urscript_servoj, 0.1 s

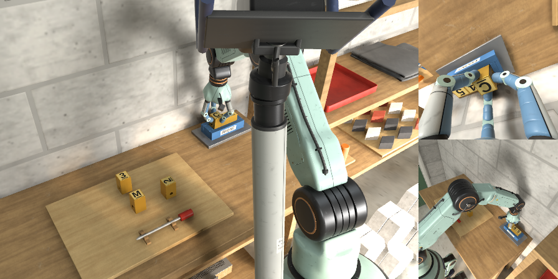R joints 12 33 83 3 50 -48, 561 -120 84, 9 -2 -100, 82 56 6, 28, tips 0 -26 146, 14 8 144, -22 12 146. Torso joints 209. Base. Camera -377 557 904, 64 -45 -62, -56 -83 3
servoj([0.2068, 0.5685, 1.4409, 0.0466, 0.8653, -0.8292])
rq_move(204)
set_thumb([0.000, -0.026, 0.146])
set_index([0.014, 0.008, 0.144])
set_middle([-0.022, 0.012, 0.146])
set_torso([0.209])
set_base([0.000, 0.000, 0.0000])

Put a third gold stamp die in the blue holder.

servoj([0.2045, 0.5654, 1.4396, 0.0410, 0.8719, -0.8243])
rq_move(231)
set_thumb([-0.001, -0.006, 0.137])
set_index([0.007, 0.002, 0.140])
set_middle([-0.002, -0.008, 0.132])
set_base([0.000, 0.000, -0.0001])
